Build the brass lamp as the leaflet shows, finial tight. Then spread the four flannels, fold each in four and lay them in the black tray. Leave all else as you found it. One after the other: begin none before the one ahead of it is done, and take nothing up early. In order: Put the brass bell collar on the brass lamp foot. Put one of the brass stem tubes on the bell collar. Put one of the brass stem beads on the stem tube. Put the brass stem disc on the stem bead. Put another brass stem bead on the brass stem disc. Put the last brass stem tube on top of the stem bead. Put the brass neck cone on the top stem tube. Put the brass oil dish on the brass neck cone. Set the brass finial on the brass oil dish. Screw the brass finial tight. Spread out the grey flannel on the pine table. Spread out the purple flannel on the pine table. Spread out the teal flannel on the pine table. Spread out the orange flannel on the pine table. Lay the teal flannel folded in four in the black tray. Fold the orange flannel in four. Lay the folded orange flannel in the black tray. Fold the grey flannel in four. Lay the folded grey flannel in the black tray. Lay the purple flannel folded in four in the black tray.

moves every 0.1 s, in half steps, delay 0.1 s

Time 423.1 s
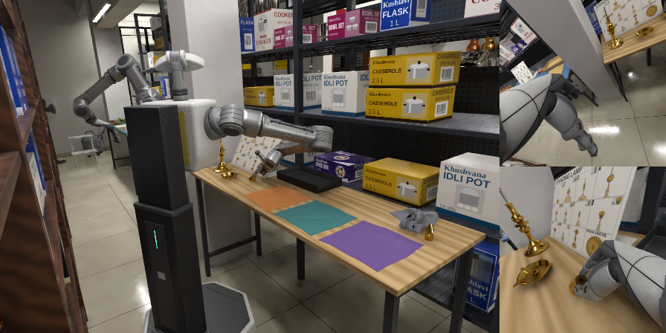C516 R498640680433567530541500591010t516532634i517568635m507549568r489546560e570574578 L296583684500600500445500416104t509510633i525388635m507387635r489387631e339482689

R496506500508500516500t500513497
R496508500507500517500t500513496e490532487
R496510500507502517500t500513496e489536487
R496510500508502516500t500513496e489530489
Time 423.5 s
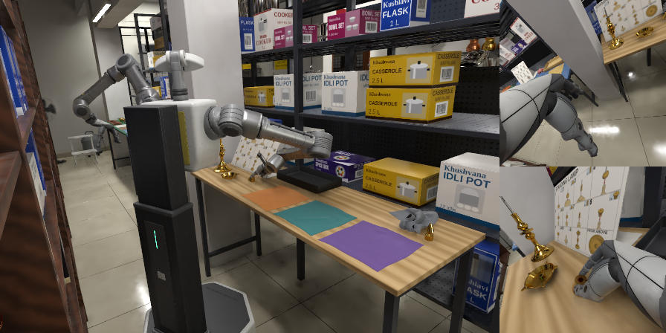C516 R496641681425557534541500591010t516532634i517568635m507549568r489546560e568581575 L296583684500600500445500416104t509510633i525388635m507387635r489387631e339482689

R495506498508500516500t500513497e490524496
R495504498507500512500t500513497
R497504497506500509500t499513497
R499504498502500506500t499513496
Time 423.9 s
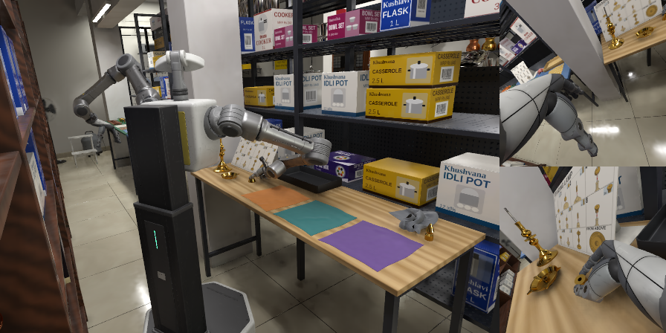C516 R495642681420547537541500591010t516532634i517568635m507549568r489546560e566585573 L296583684500600500445500416104t509510633i525388635m507387635r489387631e339482689

Rt499512496
Rt499512496
Rt499512497
Rt499513497
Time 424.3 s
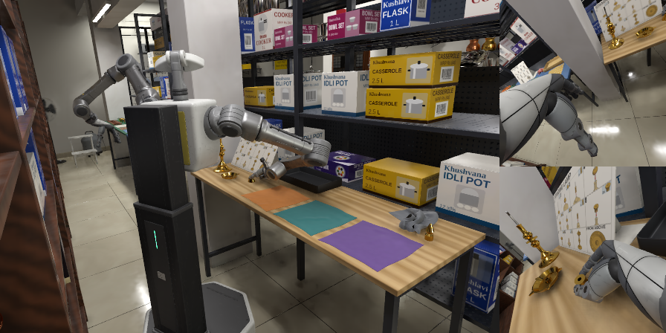C516 R495643682419545537541500591010t516532634i517568635m507549568r489546560e566585574 L296583684500600500445500416104t509510633i525388635m507387635r489387631e339482689

R501494497t499513497
R501484497500500500500t499513497
R501474497499502503500t499513496
R501470497495502504500t499513496
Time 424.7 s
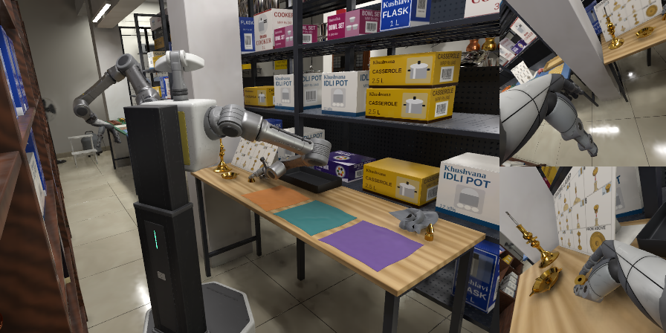C516 R495641682419545537542500591010t515532634i517568635m507549568r489546560e567584573 L296583684500600500445500416104t509510633i525388635m507387635r489387631e339482689

R501474497488504507500t499513496
R500482500482506509500t499513496
R500488500481508512500t499513496
R500488500479508513500t499513496
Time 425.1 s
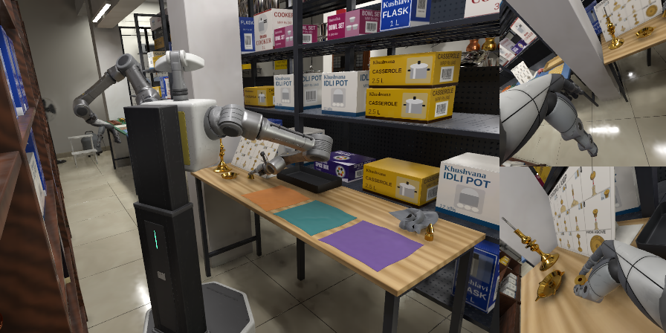C516 R495636682418544536545512588010t516532634i517568635m507549568r489546560e569578575 L296583684500600500445500416104t509510633i525388635m507387635r489387631e339482689

R501488497479508513500t499513496
R501488497480508510500t499513497
R499488498480508510500t499513497
R500486500479508513500t499513497
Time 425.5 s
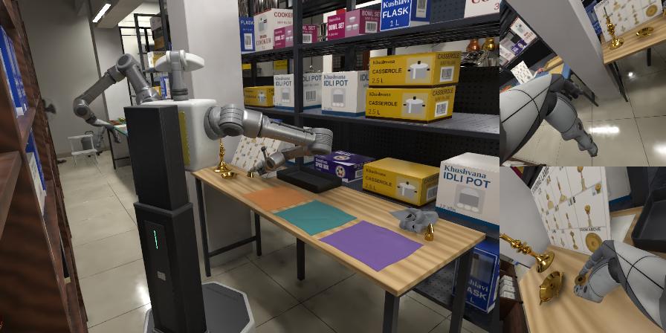C516 R495634682416542535549530582010t515532634i517568635m507549568r489546560e570572579 L296583684500600500445500416104t509510633i525388635m507387635r489387631e339482689

R499488498479508513500t499513496
R499488498481508512500t499513496
R499490498481508512500t499513496
R500490500482508514500t499513496
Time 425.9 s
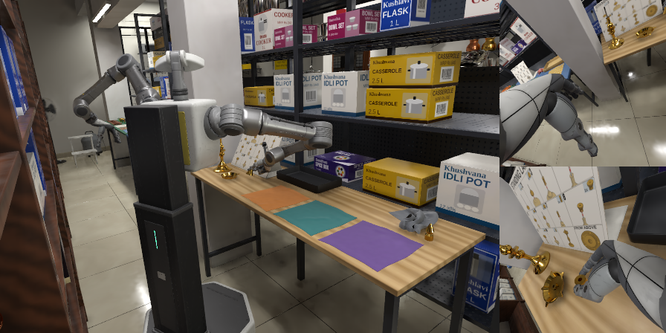C516 R495632682415539534550547573010t516532634i517568635m507549568r489546560e571566583 L296583684500600500445500416104t509510633i525388635m507387635r489387631e339482689

R499492498482508514500t499513496
R499492498482508514500t499512496
R499494498482508516500t499512496
R499492498482508516500t499512496
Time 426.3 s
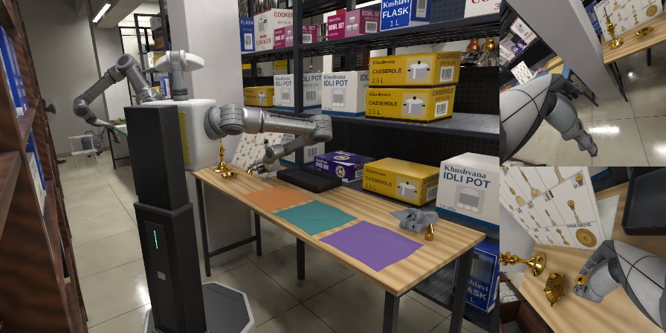C516 R495630683413535534549562562010t516532634i517568635m507549568r489546560e571560587 L296583684500600500445500416104t509510633i525388635m507387635r489387631e339482689

R499492496482506516500t499512497
R499494496482508516500t499512497
R499494498482508516500t499512497
R499492498483508517500t499513497
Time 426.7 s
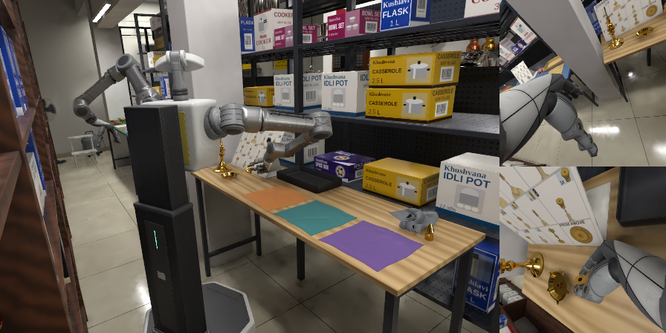C516 R495629683411529535544575550010t516532634i517568635m507549568r489546560e571560587 L296583684500600500445500416104t509510633i525388635m507387635r489387631e339482689

R499494496483508517500t498513497
R499492498482508516500t498512496
R499492498483508517500t498512496
R499492498485508517500t498512496
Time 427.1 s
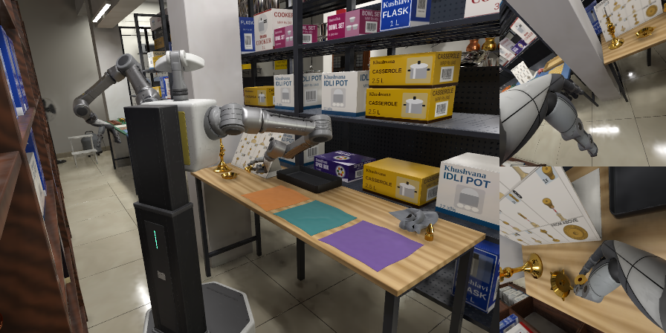C516 R495628683410523537537586536010t516532634i517568635m507549568r489546560e571563586 L296583684500600500445500416104t509510633i525388635m507387635r489387631e339482689

R501494497486508519500t498512497
R501494497486508519500t498512497
R499494498486506519500t498512497
R499494496486506519500t498512496
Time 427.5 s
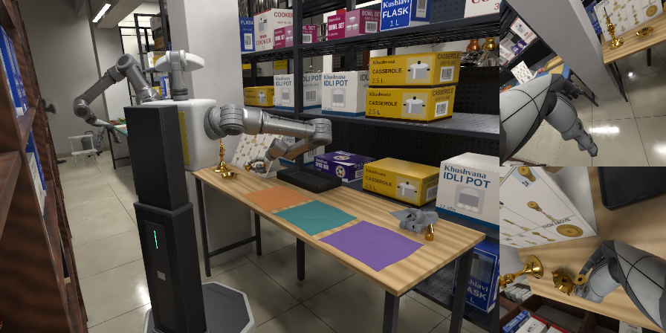C516 R495627683410515540526593524010t516532634i517568635m507549568r489546560e571567584 L296583684500600500445500416104t509510633i525388635m507387635r489387631e339482689

R499494498486508519500t498512496
R501494497486508519500t498512496
R499494498485506521500t498512497
R499492498485506521500t498512497
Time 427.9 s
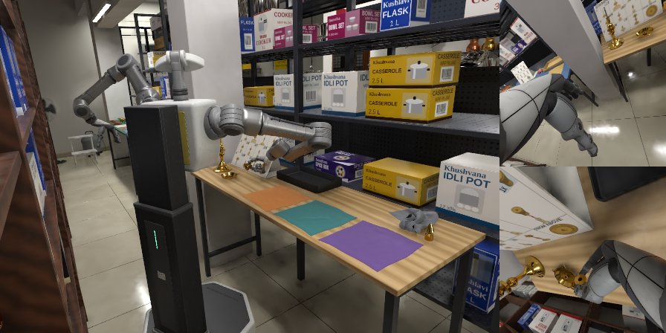C516 R494626683410507544514598512010t516532633i517568635m507549568r489546560e570571583 L296583684500600500445500416104t509510633i525388635m507387635r489387631e339482689

R499494496486506519500t498512497
R499492498486506519500t498512497
R499490498487506520500t498512497
R499490496487506520500t498512497
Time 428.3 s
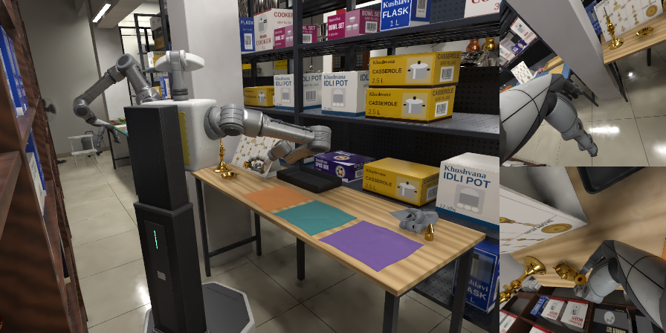C516 R494624684412499547499600500010t516532634i517568635m507549568r489546560e569574582 L296583684500600500445500416104t509510633i525388635m507387635r489387631e339482689

R499488496488506520500t498512496
R499488498489504521500t498512496
R501488497487504522500t498512496
R501488497487506522500t498512497
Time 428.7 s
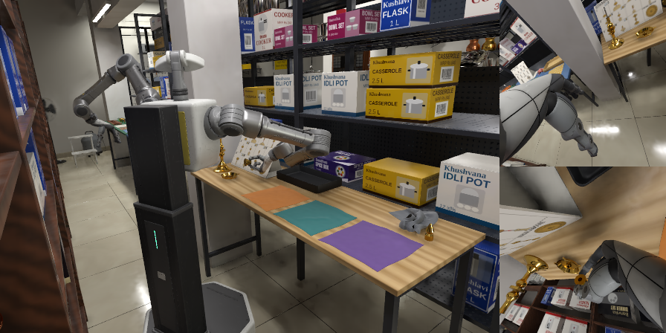C516 R494622684415490551483598490010t516532633i517568635m507549568r489546560e568578580 L296583684500600500445500416104t509510633i525388635m507387635r489387631e339482689

R499488496488504520500t498512497
R497488497488504520500t498512497
R497486499489506521500t498512497
R499488498487504522500t498512497
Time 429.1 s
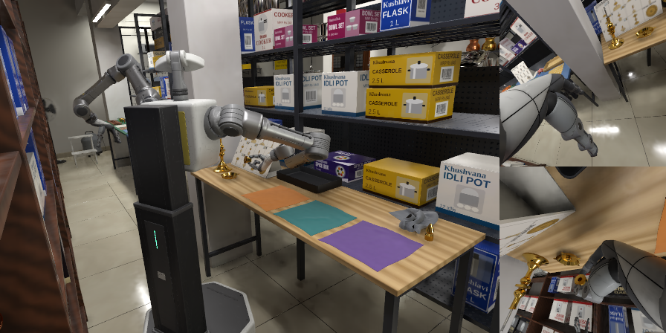C516 R494619684419483556468593482010t516532634i517568635m507549568r489546560e567581579 L296583684500600500445500416104t509510633i525388635m507387635r489387631e339482689

R499486498487504522500t498512497
R499484498489504521500t498512496
R499484496489504521500t498512496e497510497
R499482496490504523500t498512496
